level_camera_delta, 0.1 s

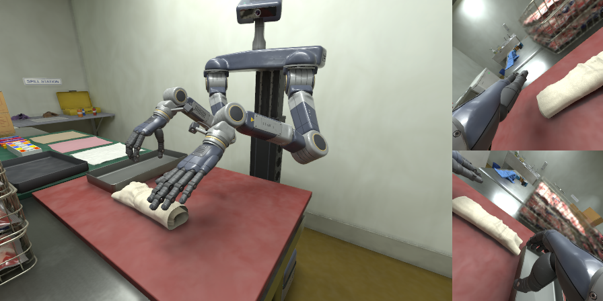R -259 225 637, -10 99 -13, -58 -16 -80, 76, tips 15 1 124, 21 92 125, 4 92 125, -13 92 121, -28 94 107. L -89 260 422, -11 98 -19, 57 22 80, 29, tips 56 -104 74, 27 -143 97, 4 -153 102, -18 -144 98, -40 -123 85. Base. Camera 1206, 0 31 95, 100 0 0

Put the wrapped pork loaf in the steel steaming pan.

R516503451500501500499t500500500i500500500m500500500r500500500l500500500 L546480490504500499501t500500500i500500500m500500500r500500500 B500500500
